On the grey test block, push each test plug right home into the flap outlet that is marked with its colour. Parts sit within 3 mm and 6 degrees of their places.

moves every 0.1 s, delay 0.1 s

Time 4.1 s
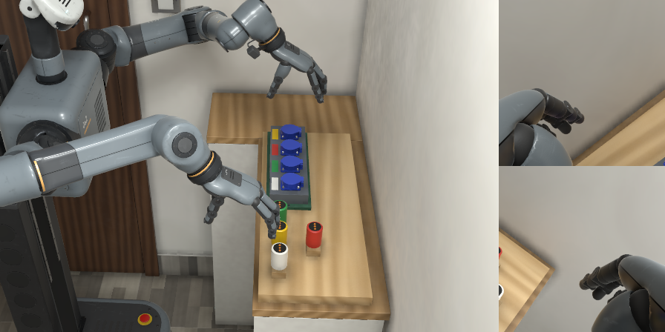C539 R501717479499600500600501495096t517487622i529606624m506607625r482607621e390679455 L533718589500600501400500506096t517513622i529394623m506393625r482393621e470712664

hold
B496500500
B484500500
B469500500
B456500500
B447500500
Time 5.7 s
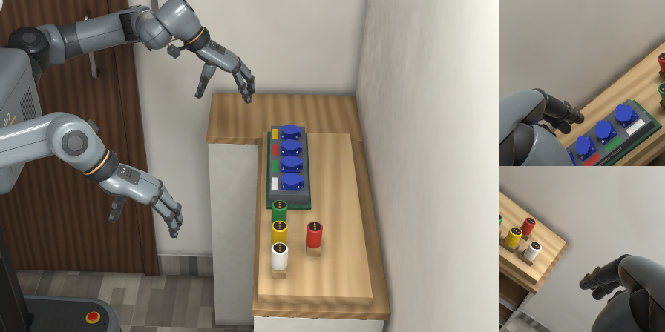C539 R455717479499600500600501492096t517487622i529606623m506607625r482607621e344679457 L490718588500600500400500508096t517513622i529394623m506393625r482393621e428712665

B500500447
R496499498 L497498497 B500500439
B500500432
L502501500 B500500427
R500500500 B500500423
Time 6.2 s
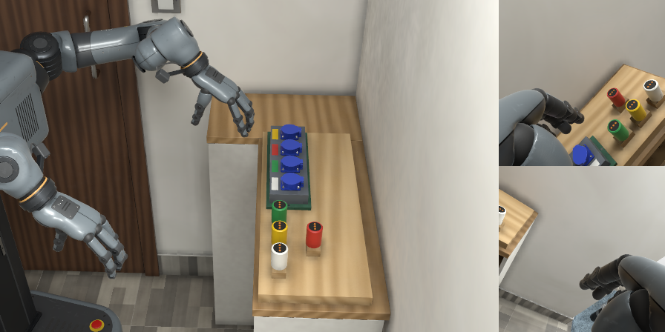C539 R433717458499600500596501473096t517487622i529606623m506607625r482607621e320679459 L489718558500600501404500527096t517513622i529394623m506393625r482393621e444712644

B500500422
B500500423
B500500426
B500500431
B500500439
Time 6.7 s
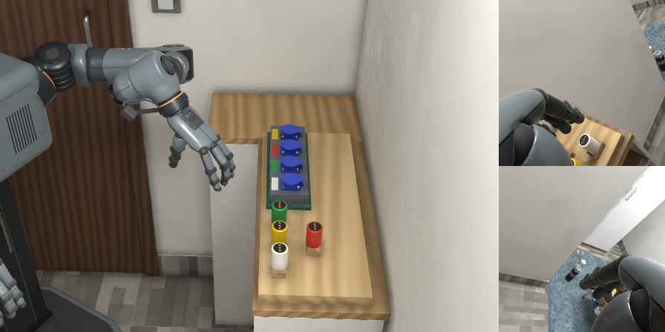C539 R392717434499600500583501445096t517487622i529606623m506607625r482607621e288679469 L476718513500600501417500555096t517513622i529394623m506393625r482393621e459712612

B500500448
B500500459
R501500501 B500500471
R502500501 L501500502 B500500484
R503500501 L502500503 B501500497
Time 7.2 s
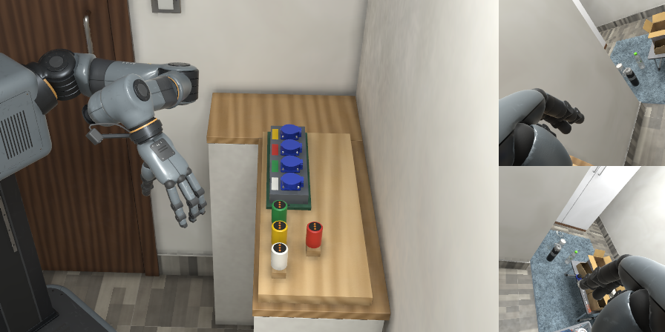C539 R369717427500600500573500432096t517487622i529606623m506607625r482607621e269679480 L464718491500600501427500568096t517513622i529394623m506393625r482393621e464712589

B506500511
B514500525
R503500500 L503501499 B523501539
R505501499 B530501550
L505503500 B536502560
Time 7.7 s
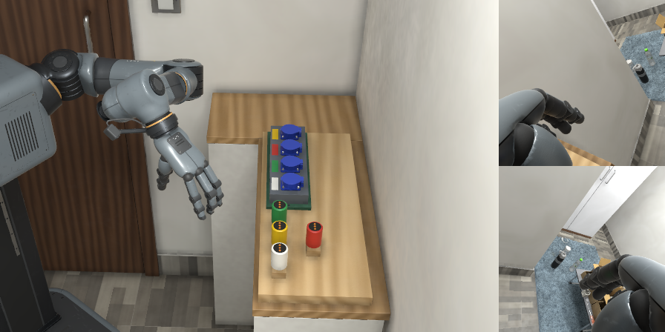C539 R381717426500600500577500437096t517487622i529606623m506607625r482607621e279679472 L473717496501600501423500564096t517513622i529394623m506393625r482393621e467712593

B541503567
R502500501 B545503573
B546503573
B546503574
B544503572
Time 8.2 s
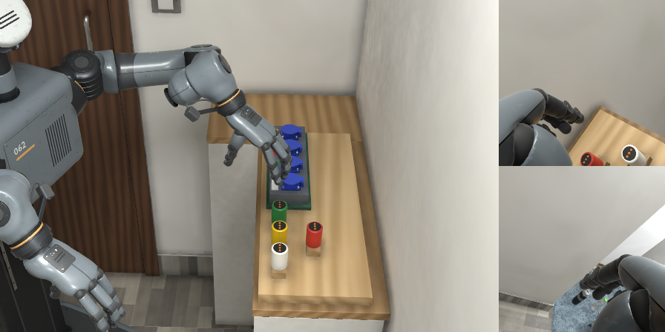C539 R443717430499600500592501461096t517487622i529606623m506607625r482607621e325680447 L511718523500600501408500539096t517513622i529394623m506393625r482393621e477712612

B541503566
B537502558
B530502548
R497499500 B523501536
L497498499 B515501523
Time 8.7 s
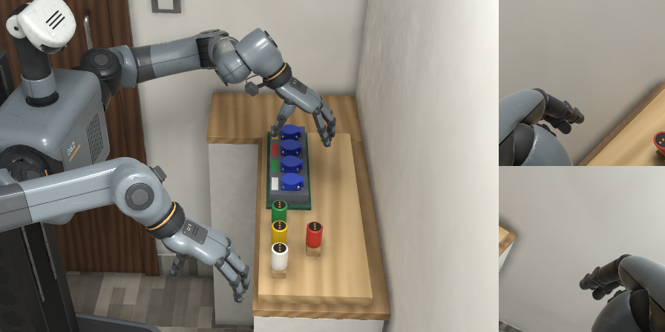C539 R490717446499600500598501482096t517487622i529606623m506607625r482607621e373680435 L535719551499600501402499518096t517513622i529394623m506393625r482393621e481712631

R495498499 B507501509
R496499498 L497498498
hold
hold
hold
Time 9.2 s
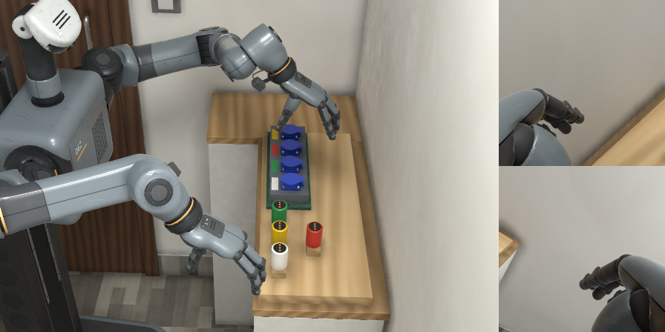C539 R494717447499600500599501485096t517487622i529606623m506607625r482607621e382679434 L537718554500600501401500515096t517513622i529394623m506393625r482393621e482712634

hold
B500500500
Rr501494501
Rr503467498
Rr505439475
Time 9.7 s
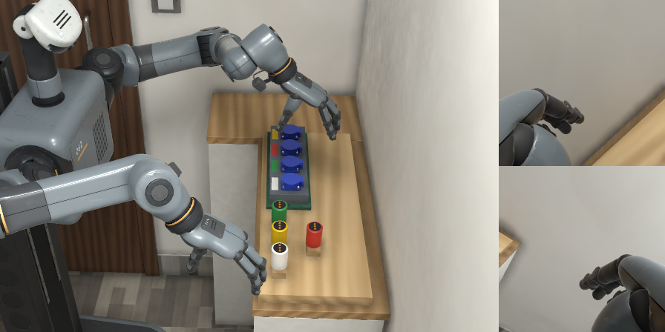C539 R494717447499600500599501485096t517487622i529606623m506607625r482605621e381679434 L537718554500600501401500515096t517513622i529394623m506393625r482393621e482712634

Rr504446454
Rr502471452
Rr500492474
Rr500498492
Rr500500495
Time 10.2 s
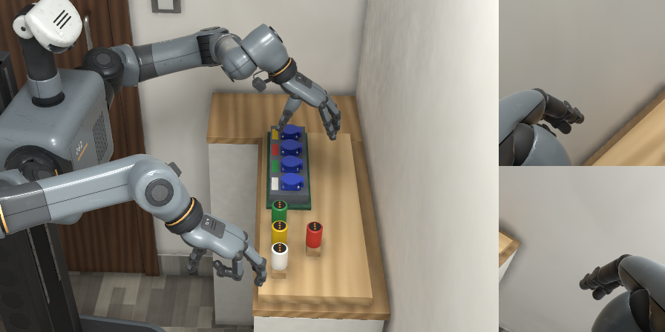C539 R494717447499600500599501485096t517487622i529606623m506607625r487540572e381679434 L537718554500600501401500515096t517513622i529394623m506393625r482393621e482712634

Lt503498501i500498499
Lt530479502i501494497m500493499r500498499
Lt556450491i502478487m500482496r499488495
Lt555423471i503469480m500467487r498481491
Lt521413455i503470478m500469484r497469480
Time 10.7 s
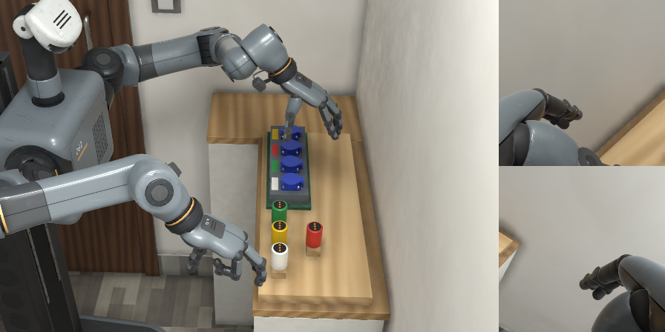C539 R494717447499600500599501485096t517487622i529606623m506607625r487540567e381679434 L537718554500600501401500515083t562481620i530383618m506380622r481386618e482712634

Lt486431460m500479487r498480486
Li501494493m500487489r499489491
Lt491490495i500497497m500495496r499494494
Lt495502506i499505504m500518512r500503502
Lt493511514i499512510m500575518r505545520
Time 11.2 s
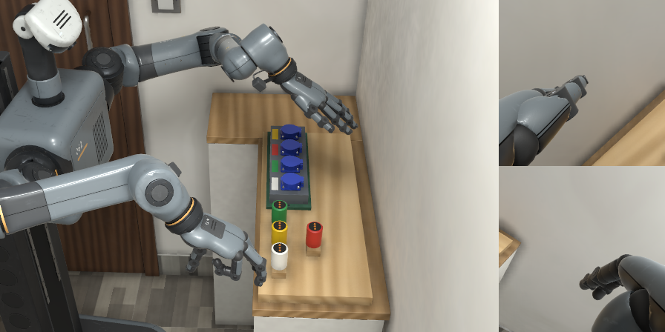C539 R494717447499600500599501485096t517487622i529606623m506607625r487540567e381679434 L537718554500600501401500515029t564401576i533361601m506350605r478359600e482712634

Lt482515516i498518514m500604481r508592502
Lt476517513i498521512m500581444r507591461
Lt480512506i498514507r504553440
Lt490506502i499506502r500513457
Lt496504502i500500499m500500493
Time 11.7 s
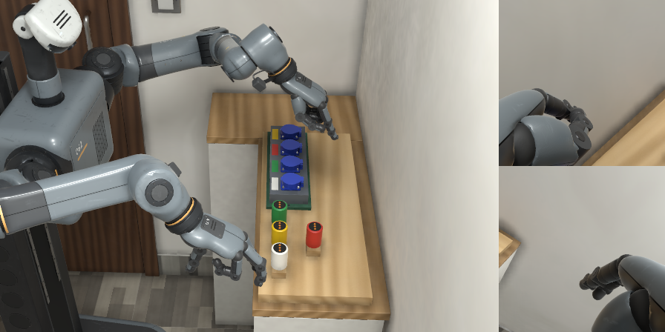C539 R494717447499600500599501485096t517487622i529606623m506607625r487540567e381679434 L537718554500600501401500515000t538420594i529391622m506460569r487463568e482712634

Li500498498m500500497
R500500501t500505501i500496501m500495500 L499502501500501500500t499501500i500497498
R501502503499498500500t500510502i499490501m500489500 L497505504501504498500t499500499i500496498
R502504507498495499500t500514502i499489501m500488500 L493510509502507497500
R504507511498492498500t500512501i499488500m500488500 L489517514503511495500
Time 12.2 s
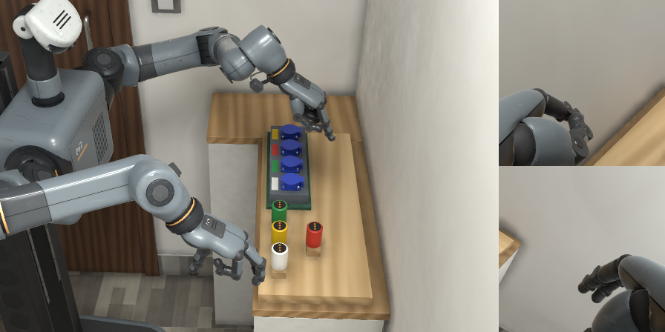C539 R494718448500600499599500487089t517493623i528598625m506599625r487540567e382680434 L536720555502600502402501519000t535423595i529394623m506460564r487462559e481712636

R505510516497488497500t500507500i499489500m500488500 L487522518503514494500
R507513520496485496500i499490500m500489500 L487525519504516493500
R508514522495484496500t500503498i500496500m500495500 L487525519504517493500
R509515522495484496500t500501500m500499500 L487526520504517493500
R509516521495484495500t500509500i500495499m500495499r500500499 L487525519504517493500
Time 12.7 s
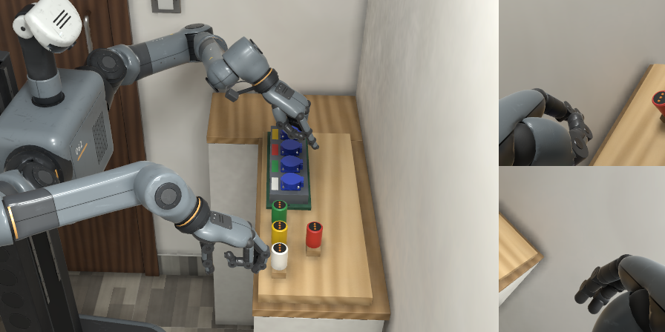C539 R498724458507599492599494512063t517505624i527585625m506584625r487540567e384682432 L530732565515599506412511546000t535423595i529394623m506460564r487462559e470719651

R508515521495483495500t500501500i500499500m500499500r500500499 L488525519504517493500
R507515522496483496500t500504500i500499500r500499500 L488524519504517493500
R508515522496483496500r500500501 L489524518504517493500
R508515521495484496500 L490524517504517493500
R509515521495484496500 L490525517504517493500
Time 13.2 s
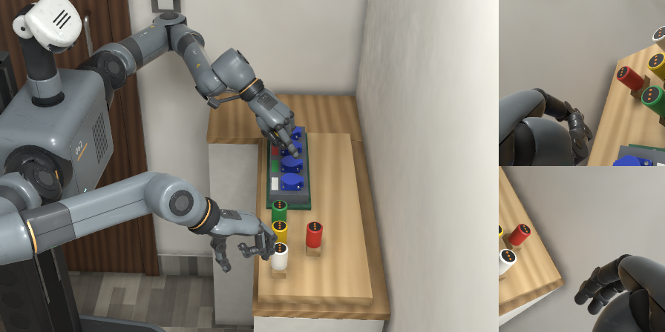C539 R503731468517598488591489540057t517509624i527583625m506583625r487540567e390687429 L525744574530595507430517570000t535423595i529394623m506460564r487462559e451719667

R509515521495483496500 L490526517504517493500e467474513
R508515521495483496500 L490528517504517493500e469472511
R508515521496484495500 L489530516503516493500
R508515522496484495500 L490530515503515494500
R508516522495483496500 L492526513503513495500
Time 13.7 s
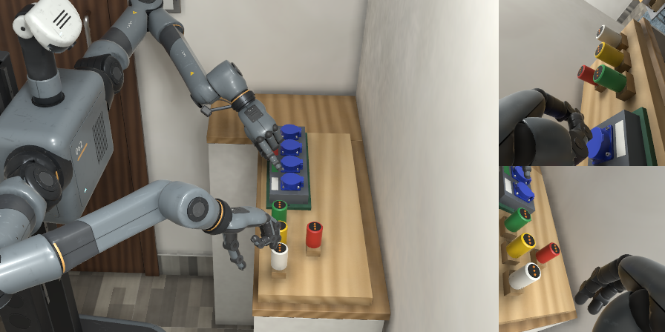C539 R508740481530595486571488569057t517510624i527583625m506583625r487540567e399698425 L520760584546589502461518590000t535423595i529394623m506460564r487462559e434707674

R509516521495483496500 L495518509502510496500
R509516521495483496500 L497511505501506498500
R508515521495484496500 L498505502
R508515521495484496500
R508515521496483496500
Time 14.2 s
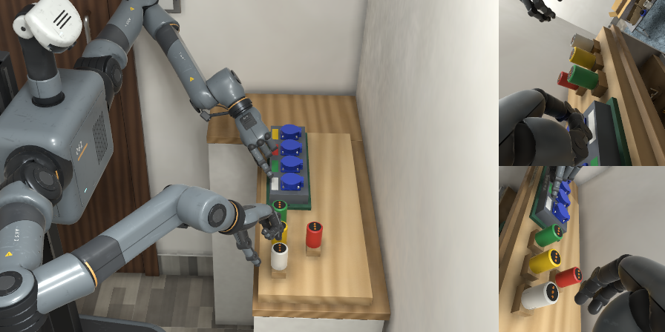C539 R512748491539591488548491587057t517510624i527583625m506583625r487540567e411710424 L518767588550587498474517595000t535423595i529394623m506460564r487462559e431702674

R508515521496483496500
R508515521495483496500
R508514520495484496500
R507513518496486496500
R506510515497488497500
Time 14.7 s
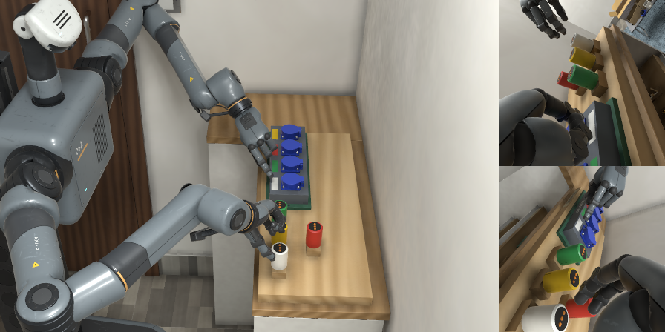C539 R518756504550587495515497599057t517510624i527583625m506583625r487540567e422720427 L518767588550587498474517595000t535423595i529394623m506460564r487462559e431702674

R503507510498492498500
R502504505499496498500
R501502503499498499500
R501502502499498500500
hold
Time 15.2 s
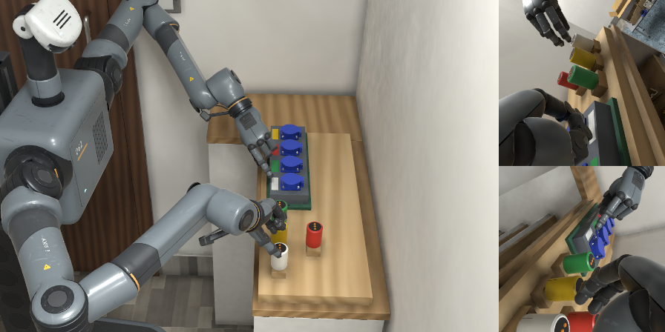C539 R519759508553585498504500600057t517510624i527583625m506583625r487540567e427723429 L518767588550587498474517595000t535423595i529394623m506460564r487462559e431702674

R500500500
hold
hold
R501506499 L503506499
R503513499501501499500t500502500i500497500m500497500 L505512499
R503516499t500508500i499492500m500492500 L508510499
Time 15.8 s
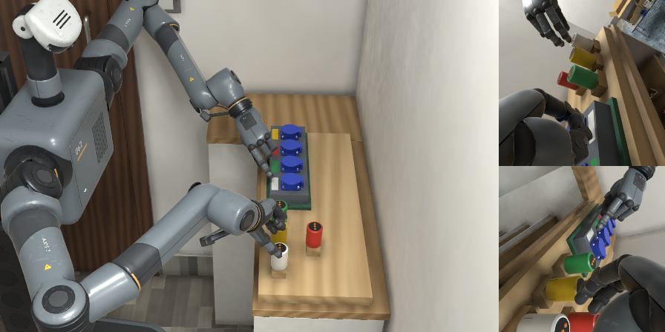C539 R520760508553585498503500600057t517510624i527583625m506583625r487540567e428724429 L518768587550587498474517595000t535423595i529394623m506460564r487462559e431704674

R501515499t500511500i499488500m500488500 L508505499500501499500
R500513499t500511500i499488500m500488500 L507500499
R499511500t500511500i499488500m500488500e500500500 L506497500
R499507500t500510500i500500499m500495500e500499500 L504494500
Rt501506499i500497499m500497499r500500499 L504492500500500501500
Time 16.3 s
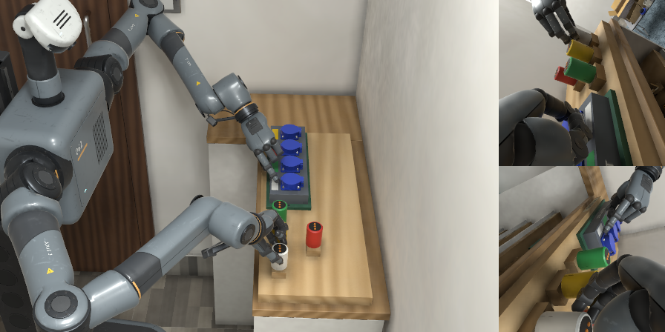C539 R520767508553585499504499600033t517521624i526570625m506571625r487540567e427726429 L522771587550586498475517595000t535423595i529394623m506460564r487462559e434709674

Rt502521494i499489497m500490496r500500497 L505491500500501502500
R500503499500500501500t504535486i498481494m500482492 L508490500500502503500i500496497
R500503500t505538484i498479493m500480491r500500497 L510489501500503505500i500496497
Rt506539484i498477493m500478491r500500497 L512490502500505508500i500496497
Rr500500497 L515489501500507511500i500496497
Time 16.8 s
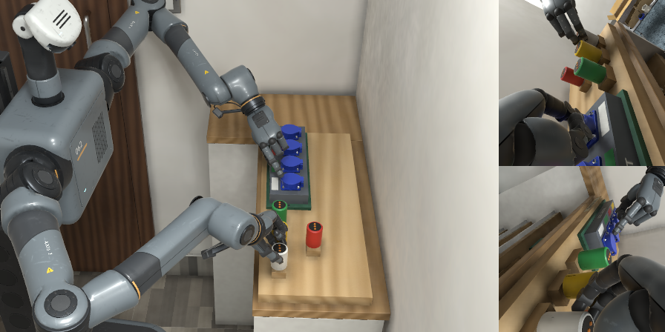C539 R520768508554584499504499600028t516524623i526569624m506569624r487540564e427726429 L525765587546589496477516596000t535423595i529394623m506460564r487462559e436706673

R500501499r500500497 L517489500499508512500i500496497
R501497499t507540483r500500497 L519491500498509513500i500496497
R501491499 L520493500498509514500i500496497
R501484499r500501497 L521494500497509513500i500496497
R500480500 L520496500497509512500i500496497
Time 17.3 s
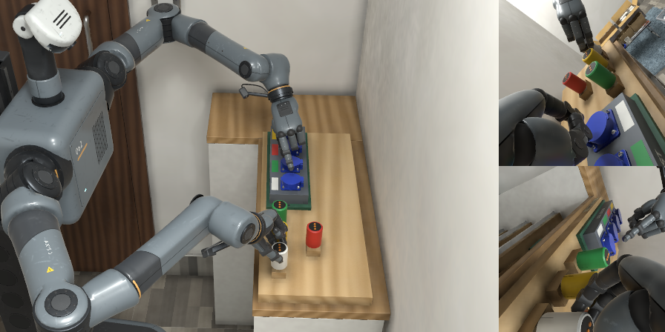C539 R520767508553585498504499600028t517524624i525568625m506568625r487540560e427726429 L533761587524596488489515598000t535423595i529393623m506460564r487462559e449715668

R499476500 L518500500497508512500i500496498
R499475500r500501499 L516502500497506510500
R500478500 L513502501497504508500
R499485500 L509501501498503505500
R499491500 L504500500500502503500
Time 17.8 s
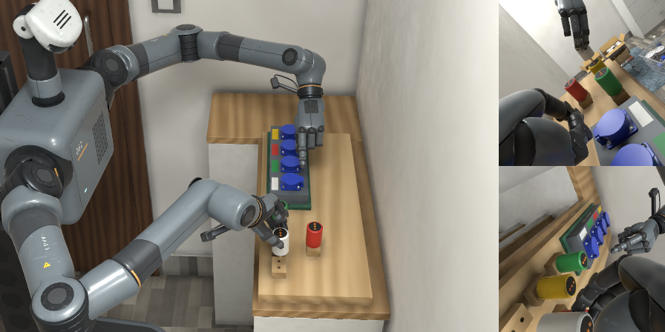C539 R520755507553585498504500600028t517524624i525568625m506568625r487542557e428721429 L542760587502598480499520598000t535423595i529393623m506460564r487462559e464724658

hold
R500500500 L500500500500500500500
hold
hold
L496500501501498497500
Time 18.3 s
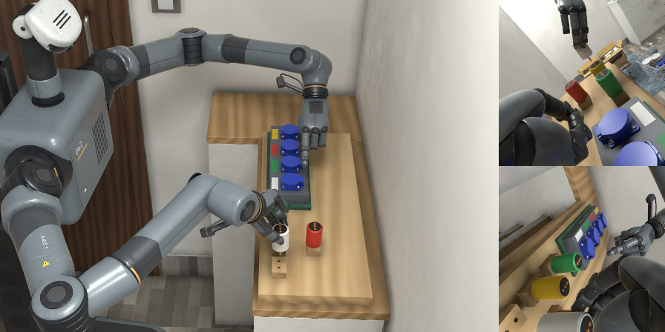C539 R520753507553585498504500600028t517524624i525568625m506568625r487542557e428720429 L543760587499598479501521598000t535423595i529393623m506460564r487462559e466724656

L491499501501496495500
L485497502502494491500e476487522
L480496502502492488500
L476497502502490487500
L474498501503490486500
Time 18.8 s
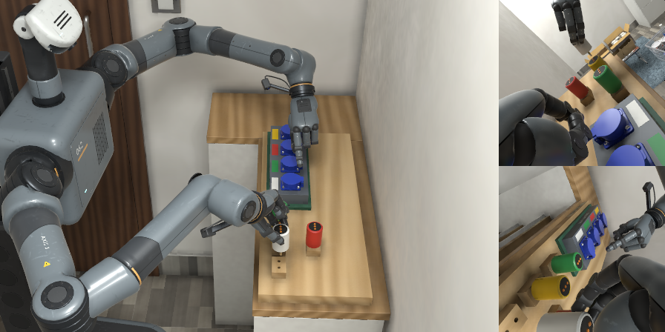C539 R520753508553585498504500600028t517524624i525568625m506568625r487542557e428721429 L538760588513598483494518598000t535423595i529393623m506460564r487462559e456719664

L474498501503490486500
L475499501503490486500
L477500500502491487500
L479500499502492487500
L480507496501494490500
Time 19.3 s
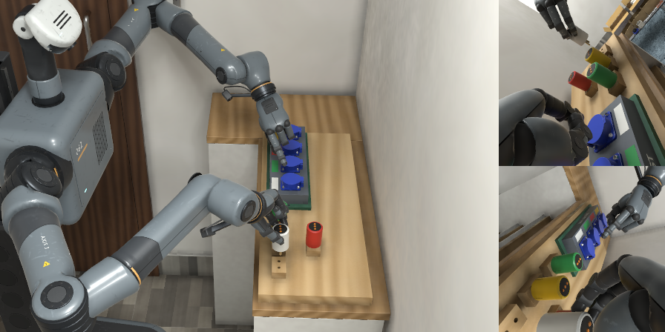C539 R520753508553585498504500600028t517524624i525568625m506568625r487542557e428721429 L527759589538592493480516597000t535423595i529394623m506460564r487462559e436702673

L480520492500497495500
L486525492500499498500
L495523495
L503517498
L507511499
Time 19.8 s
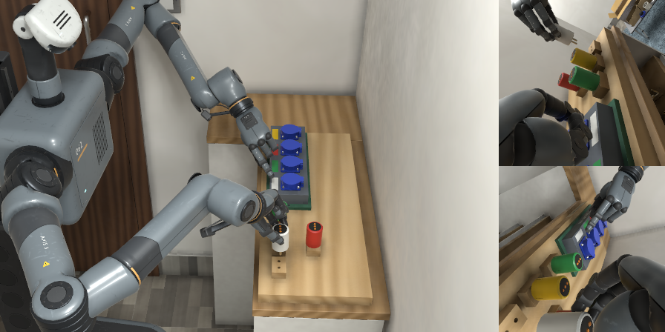C539 R520753508553585498504500600028t517524624i525568625m506568625r487542557e428721429 L519767587550587498474517595000t535423595i529394623m506460564r487462559e432702674

L508504499
L507500499
L506496500
L504494501
L505491501500501500500
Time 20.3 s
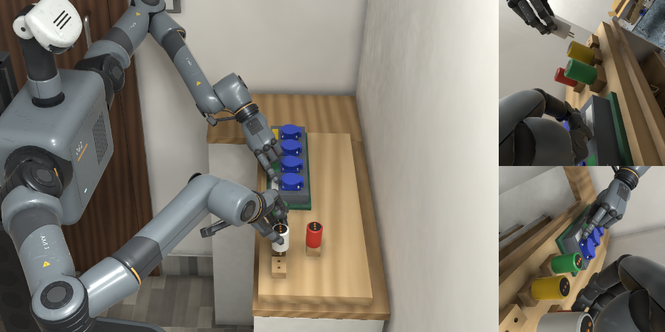C539 R520753508553585498504500600028t517524624i525568625m506568625r487542557e428721429 L522770586550587498475517595000t535423595i529394623m506460564r487462559e435707674

L506489501500502502500
L508489501500502504500i500496497
L510490501500504506500i500496497
L513490502500506509500i500496497
L516488501499507511500i500496497
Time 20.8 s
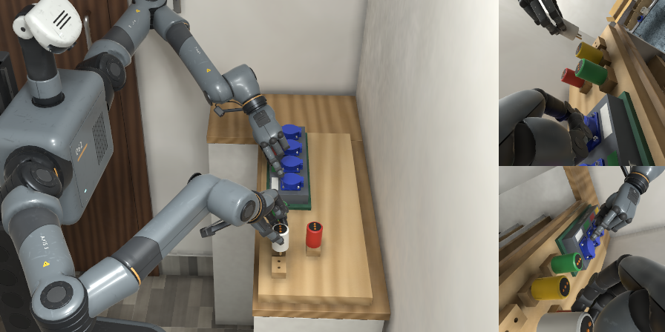C539 R520753508553585498504500600028t517524624i525568625m506568625r487542557e428721429 L526765587545589496478516596000t535423595i529393623m506460564r487462559e438704673

L518489500499509513500i500496498e526511491
L519491500498510514500e530516488
L520493500497509514500e530521486
L520496500497509513500
L520498500497508512500
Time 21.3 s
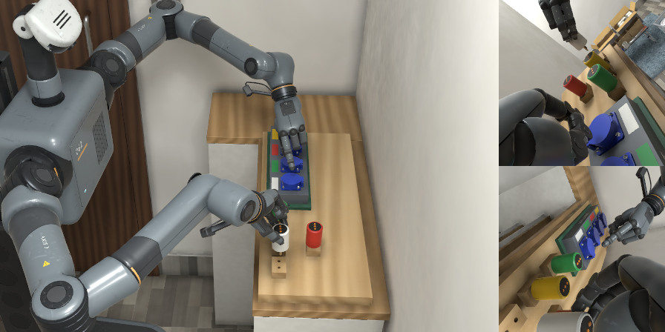C539 R520753507553585498504500600028t517524624i525568625m506568625r487542557e428720429 L534760586521597487491515598000t535423595i529393623m506460564r487462559e451712667

L518500500497507511500
L515501500497506509500
L511501500498504507500
L506501500499502504500
hold
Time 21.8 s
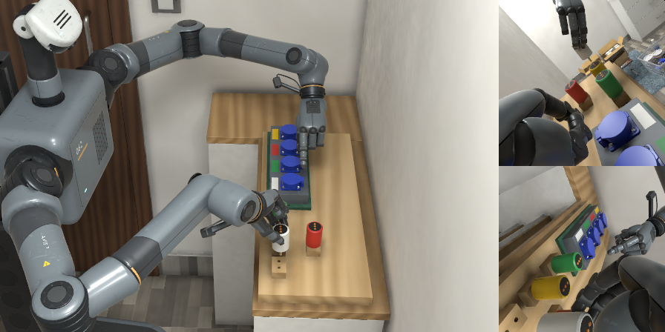C539 R520753507553585498504500600028t517524624i525568625m506568625r487542557e428720429 L542759586501598479501520598000t535423595i529393623m506460564r487462559e465720657

L500500501500500500500
hold
hold
L498500500501499498500
L494500500501497496500
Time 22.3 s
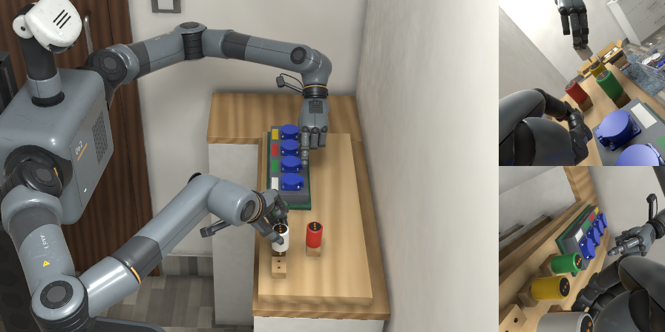C539 R520753508553585498504500600028t517524624i525568625m506568625r487542557e428720429 L543760586499598479501521598000t535423595i529393623m506460564r487462559e466720656

L487499501501495493500
L480499502502492489500
L476499502503490486500
L474499502503490485500
L474500501503490485500
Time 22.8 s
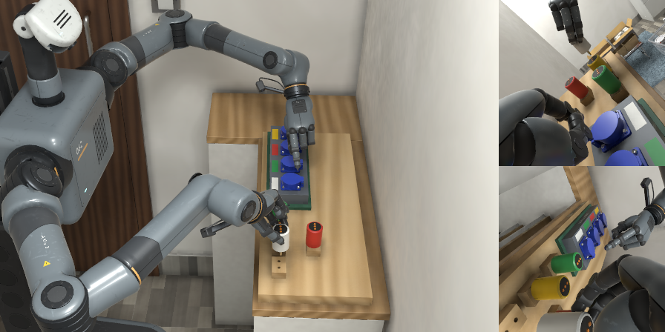C539 R520753508553585498504500600028t517524624i525568625m506568625r487542557e428720429 L536760587517597484492518598000t535423595i529393623m506460564r487462559e454714666

L474502500502490486500
L476503500502490487500
L480502500502492488500
L482502499501494490500
L484508496501496493500
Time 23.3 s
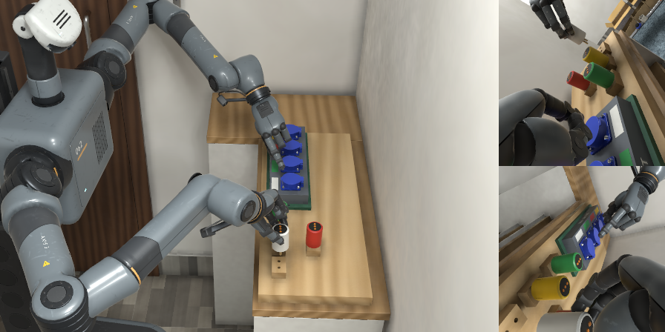C539 R520753508553585498504500600028t517524624i525568625m506568625r487542557e428720429 L524760588544590495478516596000t535423595i529394623m506460564r487462559e435699672

L487516495
L492520496
L496520497499500499500
L501516498
L505510500
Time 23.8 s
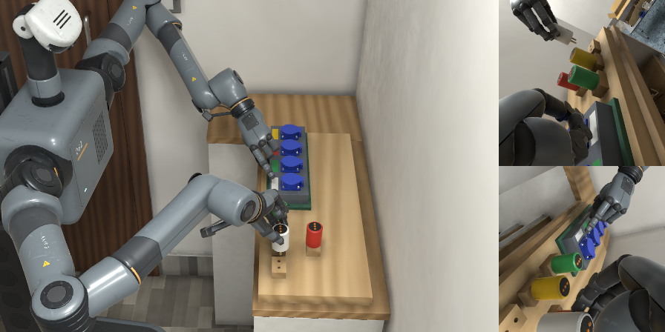C539 R520753508553585498504500600028t517524624i525568625m506568625r487542557e428720429 L519768586550587497475517595000t535423595i529394623m506460564r487462559e433701673

L508505500
L508501499
L505500499
hold
hold
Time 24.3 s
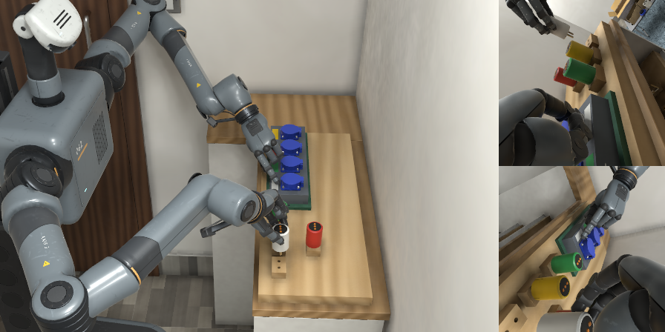C539 R520753508553585498504500600028t517524624i525568625m506568625r487542557e428720429 L522771586550586497475517595000t535423595i529394623m506460564r487462559e435706674

L500499500
hold
L501500501
L502501504
L503500506
L504498504
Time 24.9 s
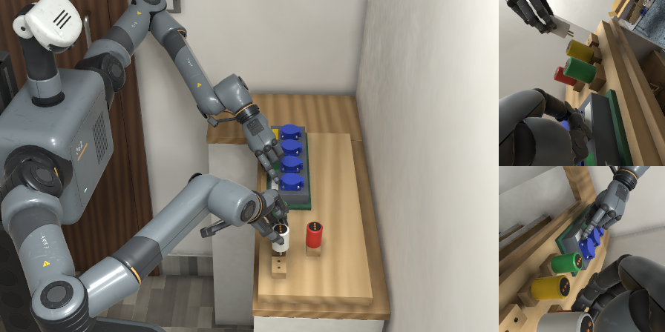C539 R520753507553585498504500600028t517524624i525568625m506568625r487542557e428720429 L523771587550586497475517595000t535423595i529394623m506460564r487462559e435706674

L504496501
L503494500i500496497
L504493500i501496497
L505491501501500502500i501495496
L507490501501501503500
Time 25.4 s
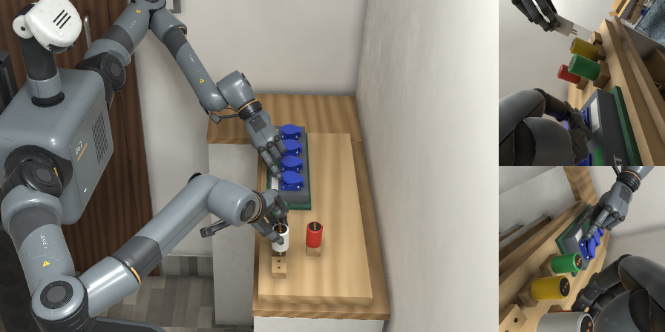C539 R520753508553585498504500600028t517524624i525568625m506568625r487542557e428720429 L524769588550586497475517595000t535423595i529394623m506460564r487462559e436704673

L508489501500503505500i500496495
L510490501499505507500
L513488500499507510500i500497497
L516488499499508513500i501494497
L518489498498509514500i500500501
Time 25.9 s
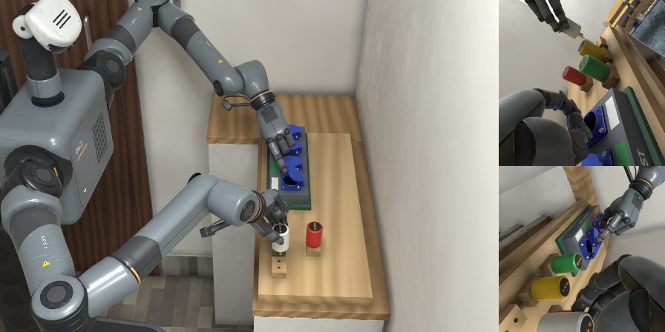C539 R520753508553585498504500600028t517524624i525568625m506568625r487542557e428720429 L529763588540592494481515597000t535423595i530389618m506460564r487462559e441703671

L520491498497510514500
L520493499497510514500i500503502
L520496499497509514500i500502501
L519499499497507512500i500502501
L516501499497506510500
